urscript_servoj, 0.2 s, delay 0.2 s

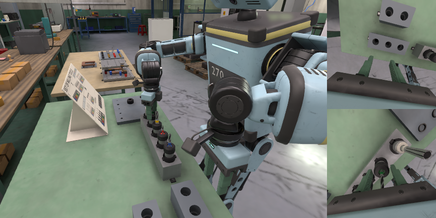R joints 92 26 -88 108 -99 91 -61, 398 -77 974, -1 -2 -100, -61 -79 2, 51. L joints 131 76 -119 116 -84 87 -142, 378 401 1058, 0 0 -100, -1 -100 0, 46. Torso joints 500. Base. Camera 592 655 1413, -28 -83 -48, -95 32 1
servoj([1.5972, 0.4589, -1.5417, 1.8878, -1.7362, 1.5937, -1.0559]) # right
rq_move(137) # right
servoj([2.2848, 1.3269, -2.0717, 2.0324, -1.4689, 1.5132, -2.4799]) # left
rq_move(148) # left
set_torso([0.500])
set_base([0.000, 0.000, 0.0000])

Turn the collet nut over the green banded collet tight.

servoj([1.6296, 0.4660, -1.5803, 1.8957, -1.7213, 1.5543, -1.9917]) # right
